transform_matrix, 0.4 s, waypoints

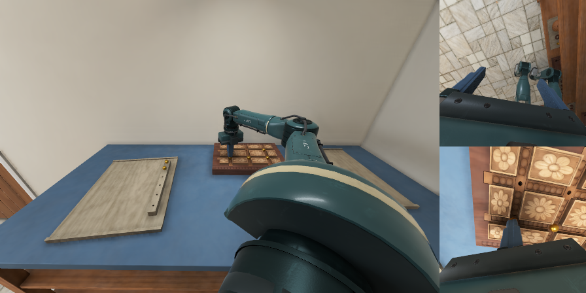R 382 -643 62, 1 0 -100, -58 -82 0, 0. L 299 281 148, 1 0 -100, 0 -100 0, 110. Base. Head -57 30. Camera 77 -74 474, 47 -73 -50, -84 -54 0
right matrix: 0.816 -0.578 0.006 0.382 -0.578 -0.816 -0.004 -0.643 0.007 0.000 -1.000 0.062; gripper: 0.000
left matrix: 1.000 0.000 0.010 0.299 0.000 -1.000 0.004 0.281 0.010 -0.004 -1.000 0.148; gripper: 0.110
base: 0.000 0.000 0.000
head: -0.999 0.522

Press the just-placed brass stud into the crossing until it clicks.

right matrix: 0.816 -0.578 -0.005 0.383 -0.578 -0.816 0.000 -0.641 -0.004 0.003 -1.000 0.072; gripper: 0.036
left matrix: 1.000 0.000 0.009 0.300 0.000 -1.000 0.006 0.280 0.009 -0.006 -1.000 0.148
head: -0.996 0.520
